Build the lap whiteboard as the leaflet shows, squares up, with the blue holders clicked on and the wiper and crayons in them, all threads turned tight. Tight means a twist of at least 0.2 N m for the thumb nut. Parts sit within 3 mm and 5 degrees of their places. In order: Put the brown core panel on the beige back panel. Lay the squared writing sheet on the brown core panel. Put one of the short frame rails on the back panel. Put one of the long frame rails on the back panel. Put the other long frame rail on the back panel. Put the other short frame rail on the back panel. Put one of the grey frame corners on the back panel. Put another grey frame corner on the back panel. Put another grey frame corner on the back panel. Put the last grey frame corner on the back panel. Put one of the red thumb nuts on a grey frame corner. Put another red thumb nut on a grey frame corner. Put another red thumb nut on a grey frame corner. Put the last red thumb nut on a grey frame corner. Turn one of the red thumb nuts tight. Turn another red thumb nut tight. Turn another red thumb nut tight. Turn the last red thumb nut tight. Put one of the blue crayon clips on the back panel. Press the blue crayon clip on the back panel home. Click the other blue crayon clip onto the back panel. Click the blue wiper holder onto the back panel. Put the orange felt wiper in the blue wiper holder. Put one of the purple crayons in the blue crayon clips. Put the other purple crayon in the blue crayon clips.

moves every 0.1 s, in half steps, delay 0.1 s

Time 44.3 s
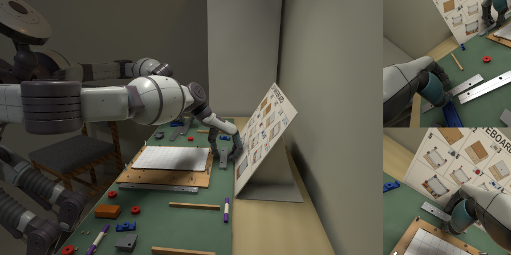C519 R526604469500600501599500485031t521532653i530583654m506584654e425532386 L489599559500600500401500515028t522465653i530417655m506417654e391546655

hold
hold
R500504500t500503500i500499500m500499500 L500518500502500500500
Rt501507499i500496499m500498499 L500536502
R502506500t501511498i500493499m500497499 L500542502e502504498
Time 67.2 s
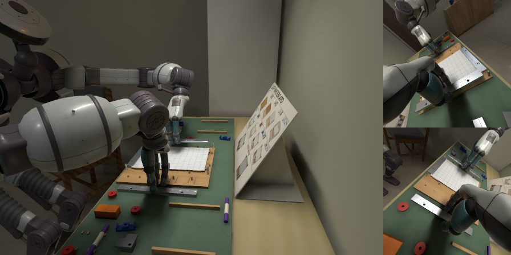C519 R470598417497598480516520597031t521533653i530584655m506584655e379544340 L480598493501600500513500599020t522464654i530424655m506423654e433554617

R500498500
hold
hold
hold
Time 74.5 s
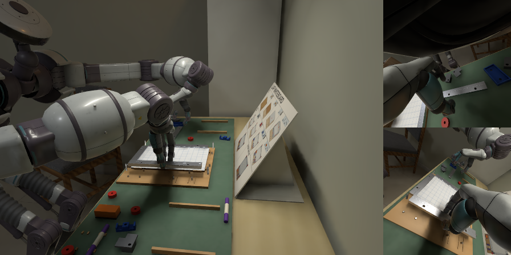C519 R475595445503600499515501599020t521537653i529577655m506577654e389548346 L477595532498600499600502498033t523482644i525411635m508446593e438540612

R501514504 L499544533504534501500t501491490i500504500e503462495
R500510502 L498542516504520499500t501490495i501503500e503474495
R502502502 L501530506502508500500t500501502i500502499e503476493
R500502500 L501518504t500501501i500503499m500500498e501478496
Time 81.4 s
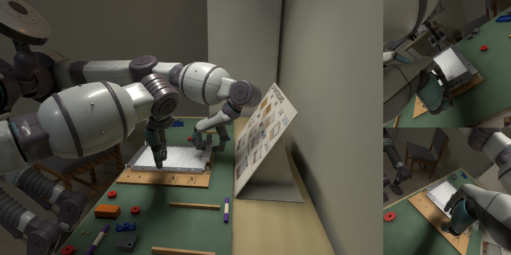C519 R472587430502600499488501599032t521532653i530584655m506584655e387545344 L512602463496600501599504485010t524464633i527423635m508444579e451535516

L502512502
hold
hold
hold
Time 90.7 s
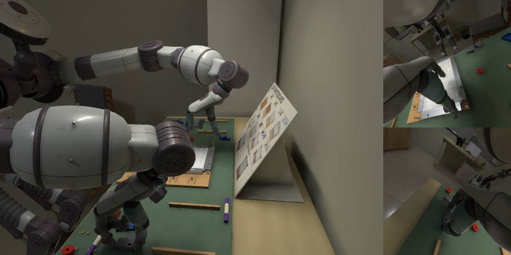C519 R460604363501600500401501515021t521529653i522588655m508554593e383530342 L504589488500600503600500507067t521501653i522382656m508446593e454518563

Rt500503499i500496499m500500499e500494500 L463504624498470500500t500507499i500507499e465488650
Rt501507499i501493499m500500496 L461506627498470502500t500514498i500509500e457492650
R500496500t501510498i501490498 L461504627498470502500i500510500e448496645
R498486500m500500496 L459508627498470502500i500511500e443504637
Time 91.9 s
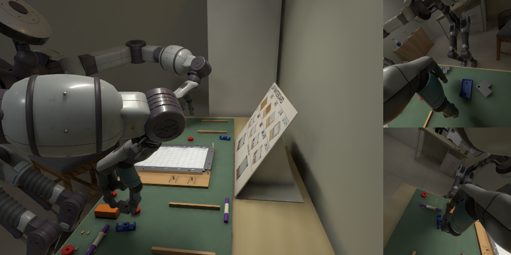C519 R456590384501600498413501550019t522531653i523586655m509554581e378522340 L481593565500600501577500564055t522503653i522408655m508446593e412520640

R471500623504564499500m500501498 L471518595500478502500t500489500e429524556
R471500623504564499500 L480524561500486502500t500489500e458518532
R473502623506562499500 L492526529t500489500e480512515
R473500623506562499500 L499516506502498500500t500489500e498506502
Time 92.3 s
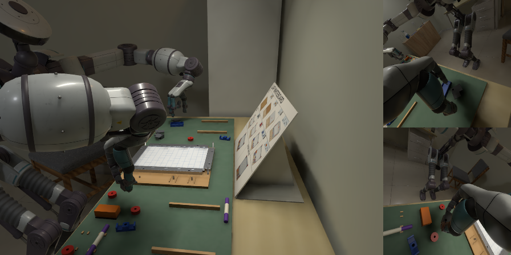C519 R450590410500600497443502582019t522531653i523586655m509555579e374522337 L476597582500600500567500574043t522490653i522409655m508446593e402524648

R471502621506564499500 L500508502t500488500
R469500622504564497500 L500502500t500499500i500501500
R471502621504562497500e487492494 Lt500497500i501505500m500500499
R473504611504558497500e496482501 Li500501500m500499500
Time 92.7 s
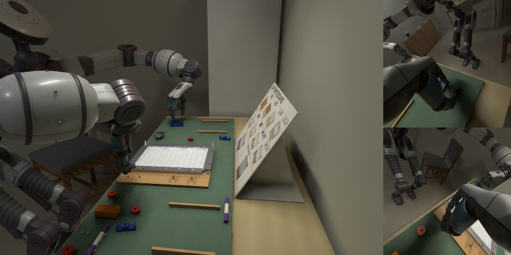C519 R444590434499600498484502599019t522531653i523586655m509555579e371521336 L476599582500600501567500574033t522481653i522409655m508446593e402525648

R479508594506548497500e503480504 Lt500495500i500499500m500500501
R484516561506532497500e503488504 Lt500495500m500500501
R494516531504516497500 Lt500497500i500502500m500501500
R497516510502506498500 Lt500495499i500507499m500500497
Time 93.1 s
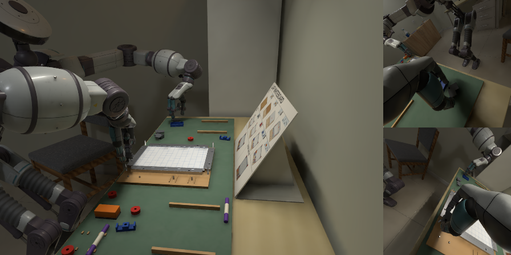C519 R440592451500600499514501599019t522531653i523586655m509555579e373517338 L476599582500600501567499574029t522477653i522409655m509446593e402525649

R499508504502502498500 Lt499500500i499500500m500500499
Lt500499500m500500501
L500500500m500500502
Li500498500
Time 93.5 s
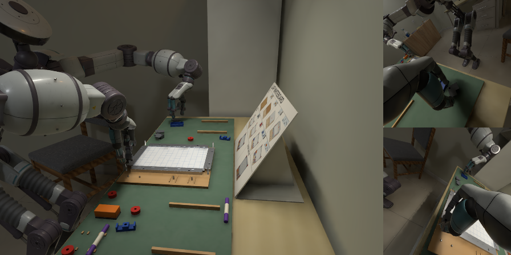C519 R440593452500600500515500599019t522531653i523586655m509555579e373517338 L476599582500600501567499574027t521475653i522410655m509446593e402525648

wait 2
R500506500501498496500 L500516500
R500512500501496492500 L500530500498500500500e507504495
R500522500 L500534500
R500528500 L502526500
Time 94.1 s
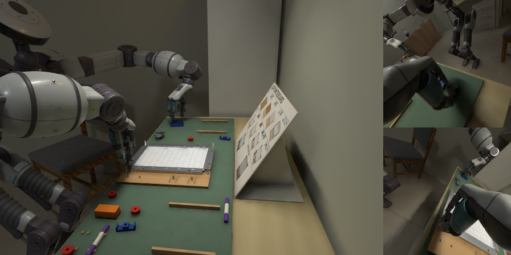C519 R440595452504600501514499599019t522531653i523586654m509555579e372519337 L476603582499600500567500574027t522475653i522409655m509446593e402525648

R498526500 L500516500
R500518500
R500508500
hold
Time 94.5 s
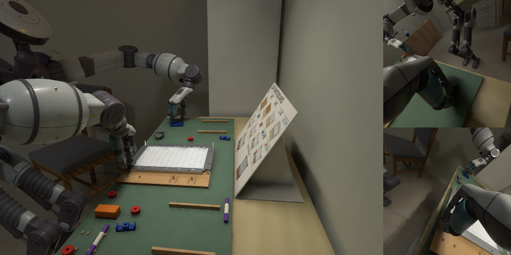C519 R440599452504600501513499599019t522531653i523586654m509555579e373520337 L476605582500600500567500574027t522475653i522409655m509446593e403526648

hold
R500504500500500500500
Lt500498500i500501500
Lt500495500i500505500
hold
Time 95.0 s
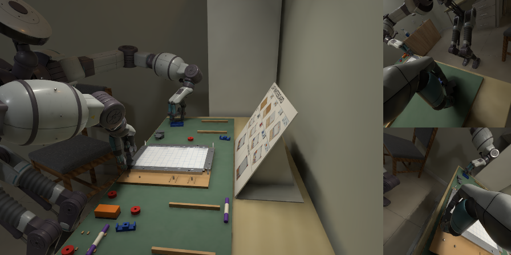C519 R440599452504600501514498599019t522531653i523586654m509555579e372521337 L476605582500600500567500574026t522474653i522410655m509446593e403526648

Lt499496500i500505500
Lt500496500i501505500
Lt500499500i500503500m500500499
Lt501495499i501506499m500500497
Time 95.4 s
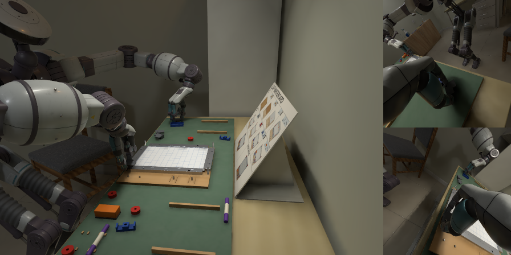C519 R440599452504600501514498599019t522531653i523586654m509555579e372521337 L476605582500600500567500574020t521471653i522414655m509446593e403526648

Lt501491498i501510498m500501496
L500498500t501490498m500500496
L500484500t501489498i502511498m500500496
L500466498m500500496
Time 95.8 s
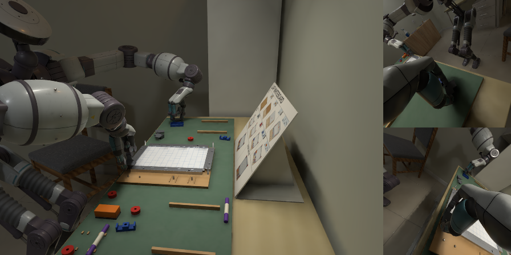C519 R440599452504600501514498599019t522531653i523586654m509555579e372521337 L476605582500600500567500574019t522470653i522415655m509446589e402526648

L505446491500494500500m500500496
L511436476500484500500m500500496e498478498
L524446444500462500500e505474493
L536466412500442500500t501489498i501510498m500500496
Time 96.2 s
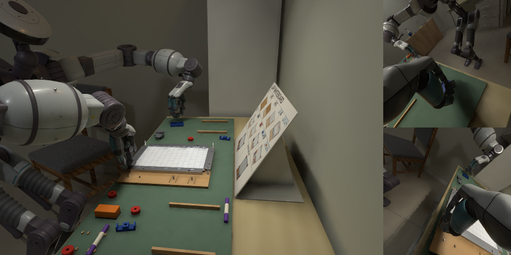C519 R440599452504600501514498599019t522531653i523586654m509555579e372521337 L478594579500600500561500579019t522470653i523415655m509446584e402522648

L543486393500430500500
L547496388498426500500e514488488
L546500386498424498500m500499498e516482486
L546500386498424498500e520486483
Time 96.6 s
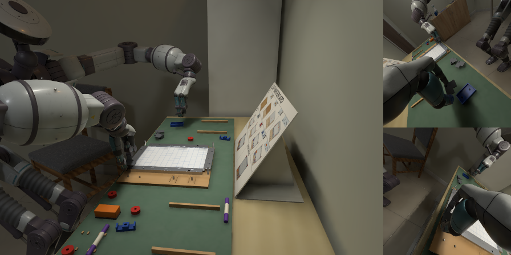C519 R440599452504600501514498599019t522531653i523586654m509555579e372521337 L486591557499600501516499599019t522470653i523415655m509446580e406519644

L545500389497426496500e523490481
L544502395497428496500e530478471
L539500404497436496500e533458463
L534500412497442496500e538446452
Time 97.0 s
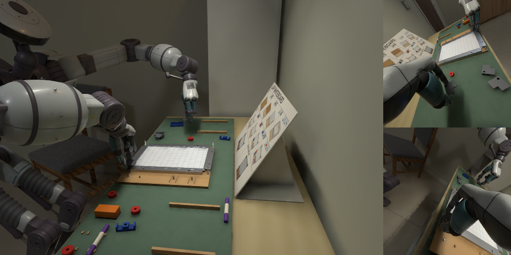C519 R440599452504600501514498599019t522531653i523586654m509555579e372521337 L496591535498600501465498594019t522470653i523415655m509445579e413513637

L531502419497446496500
L531502423499448496500e541460446
L532500425499450496500e545486447
L530502425499452496500e548510451
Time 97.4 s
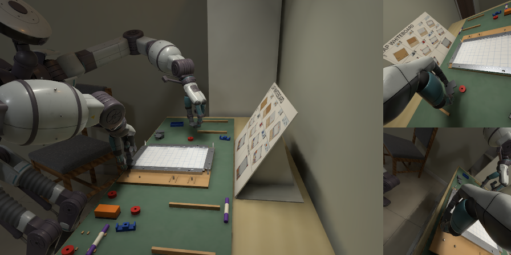C519 R440599452504600501514498599019t522531653i523586654m509555579e372521337 L502591519499600501433499574019t522470653i523415655m509445579e422505626

L533502419499446496500e558530441
L540502410500438498500e571536419
L541504405500436498500
L538508410502442498500
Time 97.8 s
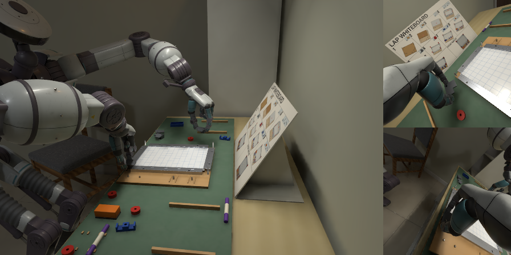C519 R440599452504600501514498599019t522531653i523585654m509555579e372521337 L509591502498600499409499542019t522470653i523415655m509445579e435510611

L528512429501454496500t503489498m500499499
L516518459501474496500
R500504500 L508518485502488498500
L503510495
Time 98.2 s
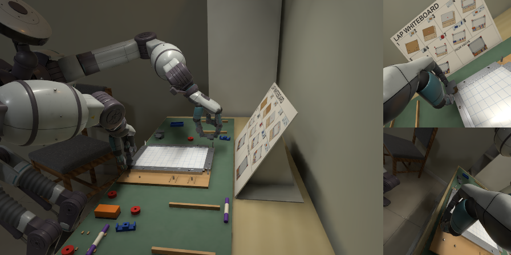C519 R440599452504600502514498599019t522531653i523586654m509555579e372521337 L514593490500600500401500517020t523470653i523415655m509444578e442511598

L502506498
hold
hold
hold
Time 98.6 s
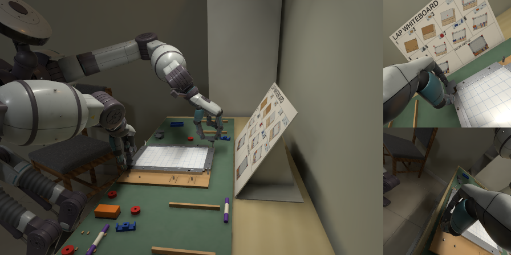C519 R440599452504600501514498599019t522531653i523586654m509555579e372521337 L514594489500600500401500516020t523470653i523415655m509444578e443511597

L502506500500502498500t500489498
L502514502501506496500
L502524502502506498500e500504502
L502530502
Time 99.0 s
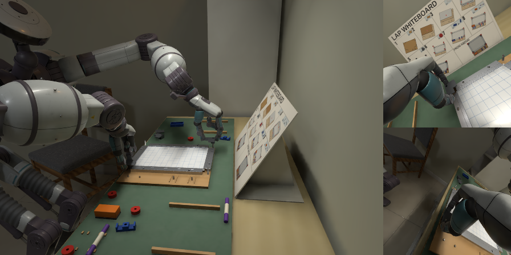C519 R440599452504600501514498599019t522531653i523586654m509555579e372521337 L515597490502600501402501518020t523470653i523415655m509444578e443512598

L500526500
L500520500
L502508500
hold
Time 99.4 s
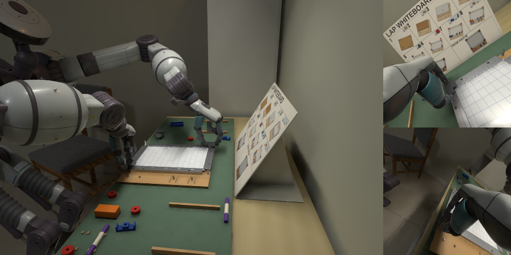C519 R440599452504600501514498599019t522531653i523586654m509555579e372521337 L515601490501600501402501519020t523470653i523415655m509444578e443514597

L500504500
hold
Lt501492498i501508498
Lt500497500i500503500
Lt500501500i500499500
hold
Lt500501500
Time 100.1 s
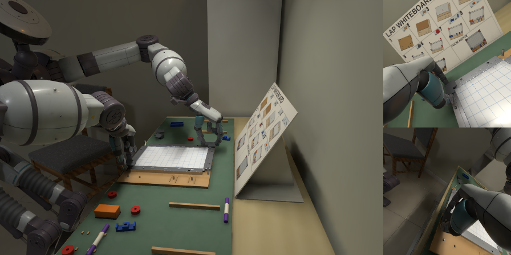C519 R440599452505600501514498599019t522531653i523586654m509555579e372521337 L514601490501600501402501519022t522471653i523413655m509444578e443514597

Lt500502500i500499500
Lt500504500i499497500
Lt500506500i499495499m500501504
L500500500t499507500m500502509
L500486500i500498500m500502509
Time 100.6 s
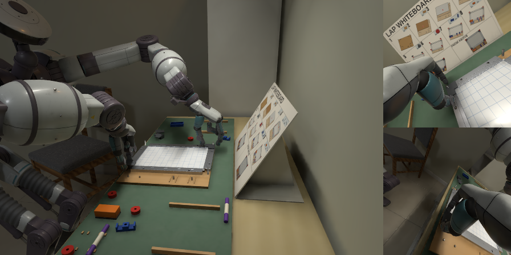C519 R440599452504600501514498599019t522531653i523586654m509555579e372521337 L514601490501600501402501519027t522475653i522409654m509445582e443514597

L498470502m500501509
L486454512500496500500t500499500i500501500m500500506e486472516
L465452527500492500500t500498500e476470534
L440466549500488500500t500497500m500499502e467474551
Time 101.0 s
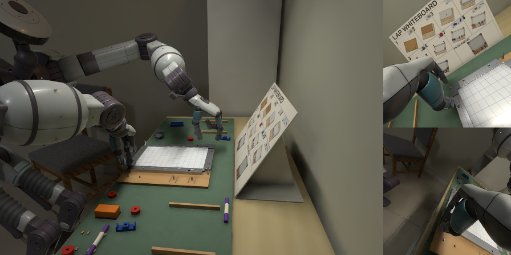C519 R440599452504600502513498599019t522531653i523586654m509555579e372521337 L511593492502600501401502516029t522477653i522409655m509446591e441509601

L419486570500482502500e459490568
L410496577500480502500m500500501e454496575
L408502578500480502500e452498573
L408502578500480502500e449498570
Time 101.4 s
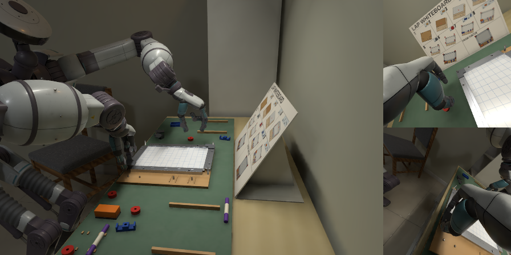C519 R440599452504600502514498599019t522531653i523586654m509555579e372521337 L494591507502600500400502503027t522475653i522409654m509446593e432508616

L406502578501478504500e449502566
L406502578501478504500e446504564
L406504578503480504500e445514566
L408502578502480502500e442540573
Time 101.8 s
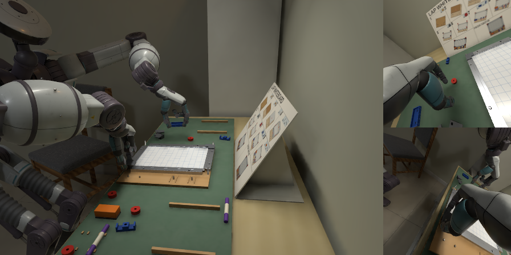C519 R440599452504600502514498599019t522531653i523586654m509555579e372521337 L475591523501600499401501488027t522475653i522409654m509446593e420510630

L410506575502480502500
L424522565501482504500
L442536549501486504500
L467540527
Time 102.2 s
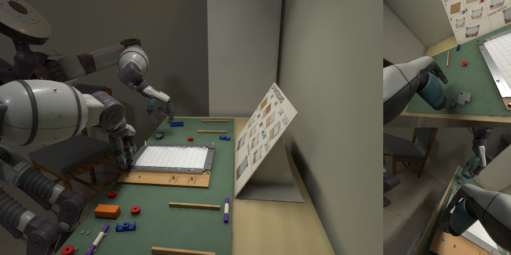C519 R440599452505600501514498599019t522531653i523586654m509555579e372521337 L459594536501600499403501476027t522475653i522409654m509446593e409518642

L487532510
L500520500
hold
hold
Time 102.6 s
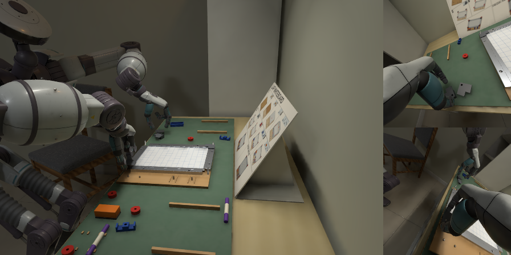C519 R440599452504600501514498599019t522531653i523586654m509555579e372521337 L457599537500600500403500475027t522475653i522409654m509446593e409521643

hold
L502510500
L502520502502498500500e509498493
L502528502
L502530500
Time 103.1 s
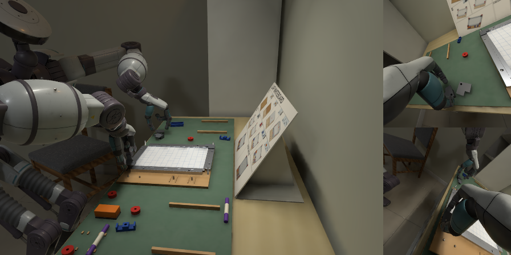C519 R440599452504600501514498599019t522531653i523586654m509555579e372520337 L458602538500600501403500475027t522475653i522409654m509446593e410521642

L500528500
L500518500
hold
L500502500
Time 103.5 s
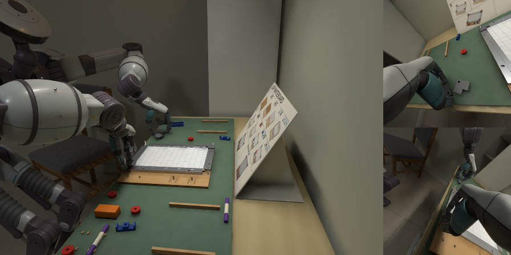C519 R440599452504600501514498599019t522531653i523586654m509555579e372520337 L458606538500600501403500475027t522475653i522409654m509446593e411523641

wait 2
Lt500497500i500502500
Lt500496500i500504500
hold
Lt500495500i501504500
Lt500495500i501504500
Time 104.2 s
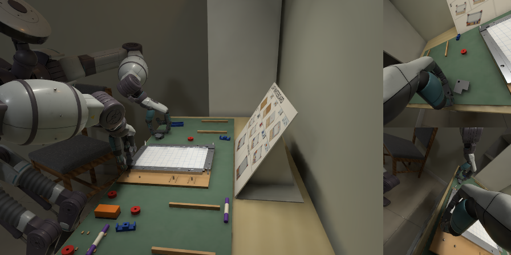C519 R440599452505600501514498599019t522531653i523586654m509555579e372520337 L458606538500600500403500475024t522473653i522412655m509446593e411523641

Li501504500
Lt500494500i500504500
L502504500500500500500i500499500
Lt500496499i500502500
Lt501492498i501506499m500500497
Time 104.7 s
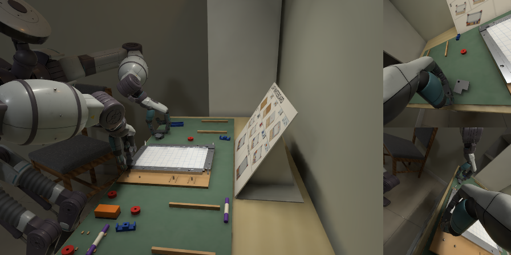C519 R440599452505600501514498599019t522531653i523586654m509555579e372520337 L457605537500600500403500475021t521472654i523414655m509446593e411523641

Lt501488497i501511498m500501496
hold
L500494500m500500496
L500478500m500500496
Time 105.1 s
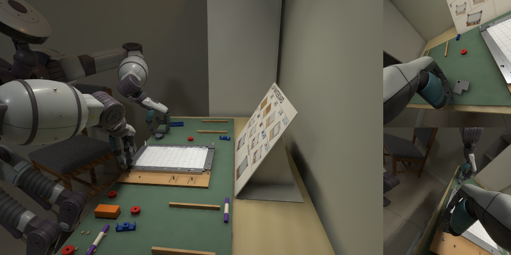C519 R440599452504600501514498599019t522531653i523586654m509555579e372520337 L458605537500600500403500475018t522470653i523415655m509447588e411523641

L500456498500506500500i501511498m500500496
L497436490500514500500m500500496e481470509
L492436475500534500500
L489452453500560500500m500500496
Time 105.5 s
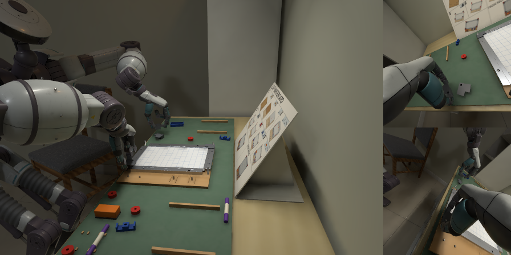C519 R440599452504600502514498599019t522531653i523586654m509555579e372521337 L457594535500600500401500486019t522470653i522415655m509446583e408518643

L486474441500582500500e470498518
L485490435500590500500m500499497e478500515
L485498434498592500500e485500510
L485500434496592503500
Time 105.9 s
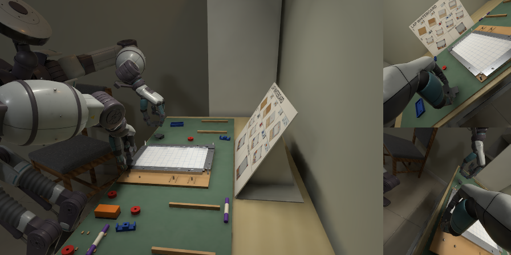C519 R440599452505600501514498599019t522531653i523586654m509555579e372521337 L454591522501600502410500544019t522470653i522415655m509446580e404517645

L483502438496588503500m500499499
L485500439496584503500
L486502441496580503500e533486473
L488502441496578503500e543486464
